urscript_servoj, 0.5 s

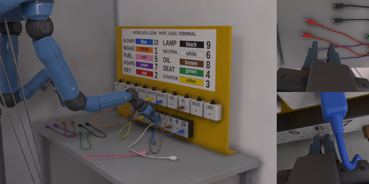R joints -5 18 75 -5 -49 8, 701 -171 77, 70 0 -72, 0 -100 0, 13. L joints 19 -12 132 7 -107 -26, 374 290 136, 25 -4 -97, -17 -98 0, 24. Torso joints 774. Base. Camera -451 -1723 596, 55 82 -18, 83 -56 -2
servoj([-0.0957, 0.3212, 1.3047, -0.0878, -0.8576, 0.1311]) # right
rq_move(220) # right
servoj([0.3374, -0.2136, 2.3041, 0.1300, -1.8633, -0.4602]) # left
rq_move(189) # left
set_torso([0.774])
set_base([0.000, 0.000, 0.0000])

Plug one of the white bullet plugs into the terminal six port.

servoj([-0.0972, 0.3185, 1.3080, -0.0955, -0.8508, 0.1334]) # right
rq_move(190) # right
servoj([0.3387, -0.2139, 2.3041, 0.1307, -1.8631, -0.4612]) # left
